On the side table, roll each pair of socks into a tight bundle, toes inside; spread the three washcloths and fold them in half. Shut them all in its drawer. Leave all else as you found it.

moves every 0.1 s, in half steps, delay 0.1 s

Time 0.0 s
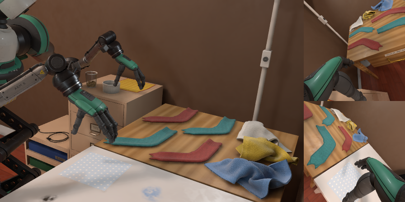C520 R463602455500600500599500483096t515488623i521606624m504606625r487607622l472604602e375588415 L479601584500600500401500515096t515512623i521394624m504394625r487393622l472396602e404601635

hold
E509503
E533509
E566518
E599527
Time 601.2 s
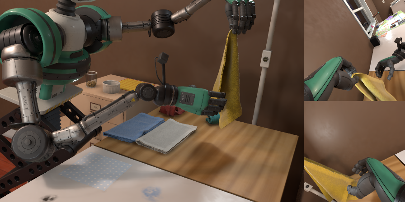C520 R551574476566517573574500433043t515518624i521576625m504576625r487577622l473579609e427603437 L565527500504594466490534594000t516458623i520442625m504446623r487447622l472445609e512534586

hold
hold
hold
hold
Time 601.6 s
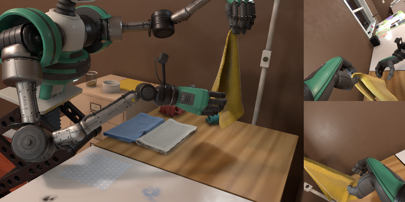C520 R551574476566517573574500433043t515518624i521576625m504576625r487577622l473579609e427603437 L565527500504594466490534594000t516458623i520442625m504446623r487447622l472445609e512534586

hold
hold
R500500502i500499500
R504502509
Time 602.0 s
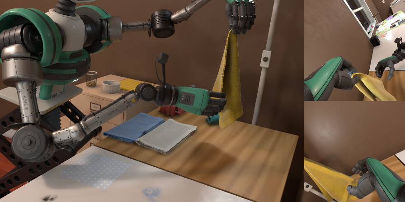C520 R551574476566517573574500433043t515518624i521576625m504576625r487577622l473579609e427604437 L565527500504594466490534594000t516458623i520442625m504446623r487447622l472445609e512534586

R510504518i500501500r500499500l500499500
R513504521t501505500i500499500m500499500
R513504521t500501500m500498500r500498500l500498500
R511504522t501505500i500497500
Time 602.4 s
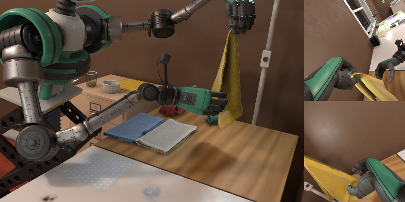C520 R553575480566517573574500433041t515520624i521576625m504576625r487576622l473578609e430605441 L565527500504594466490534594000t516458623i520442625m504446623r487447622l472445609e512534586

R511502520t500499500i500499500
R507500513
hold
R500500500
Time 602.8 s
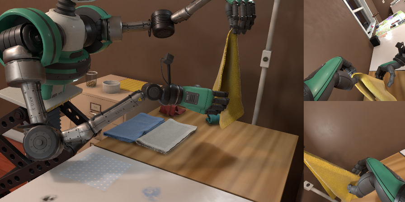C520 R555576483566517573574500433039t515520624i521574625m504574625r487575622l473577609e432605443 L565527500504594466490534594000t516458623i520442625m504446623r487447622l472445609e512534586

hold
hold
hold
hold
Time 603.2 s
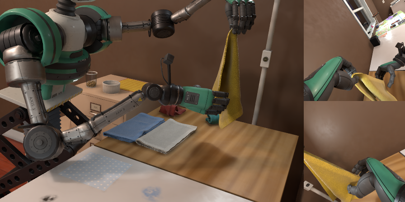C520 R555576483566517573574500433040t515519624i521574625m504574625r487575622l473577609e432605443 L565527500504594466490534594000t516458623i520442625m504446623r487447622l472445609e512534586

hold
hold
hold
hold
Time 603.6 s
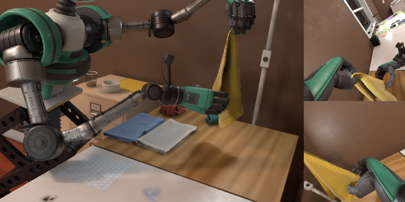C520 R555576483566517573574500433040t515519624i521574625m504574625r487575622l473577609e432605443 L565527500504594466490534594000t516458623i520442625m504446623r487447622l472445609e512534586

hold
hold
hold
hold
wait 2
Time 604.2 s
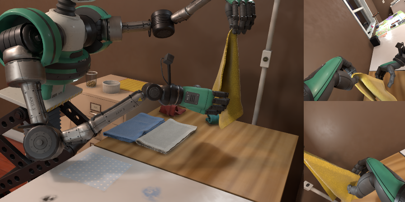C520 R555576483566517573574500433040t515519624i521574625m504574625r487575622l473577609e432605443 L565527500504594466490534594000t516458623i520442625m504446623r487447622l472445609e512534586

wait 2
Rt500501500i500498500m500498500r500497500l500498500
Rt500504500i500496500m500495500r500494500l500495500
Ri500496500l500495500
Rt500504500i500496500m500495500r500494500l500495500
Rt500503500i500496500m500495500r500494500l500495500
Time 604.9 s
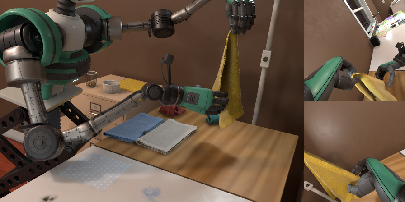C520 R555576483566517573574500433032t515523624i521570625m504570625r487569622l473572609e432605443 L565527500504594466490534594000t516458623i520442625m504446623r487447622l472445609e512534586

Rt500503500i500496500m500495500r500494500l500495500
Rt500503500i500496500m500495500r500494500l500495500
Rt500503500i500496500m500495500r500494500l500495500
Rt500504500i500496500m500495500r500494500l500495500
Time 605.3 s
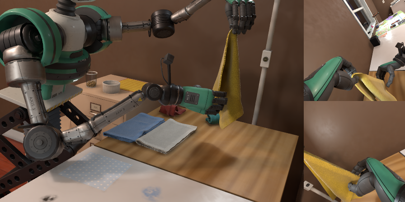C520 R555576483566517573574500433023t515526624i521565625m504563625r487562622l473566609e432605443 L565527500504594466490534594000t516458623i520442625m504446623r487447622l472445609e512534586

Rt500504500i500496500m500495500r500494500l500495500
Rt500504500i500496500m500495500r500494499l500495500
Rt500504500i500496500m500495500r500494499l500495500
Rt500504500i500495500m500495500r500494500l500495500
